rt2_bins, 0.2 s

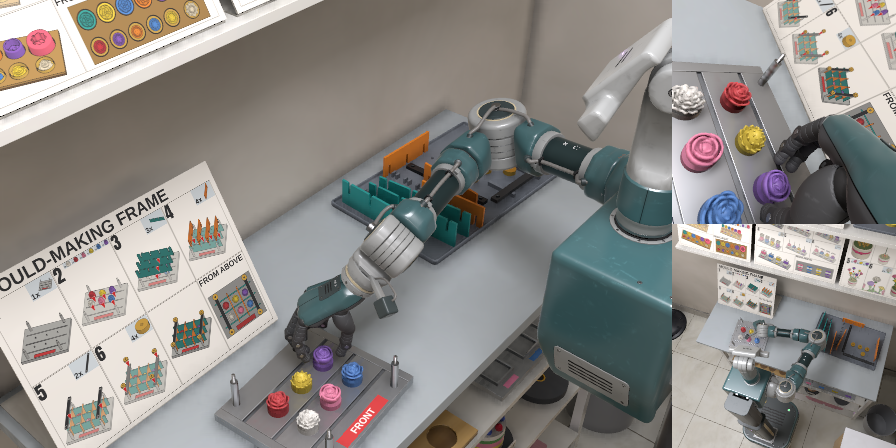R 432 175 49, 0 0 -100, 70 71 0, 40, tips 15 19 125, 23 74 126, 6 74 125, -10 40 66, -22 39 59. Base. Camera -220 868 1034, 53 -59 -61, -75 -66 -1

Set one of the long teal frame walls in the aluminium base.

0 127 128 138 128 128 128 150 128 128 128 128 128 128 128 128 128 128 128 128 128 128 128 128 128 128
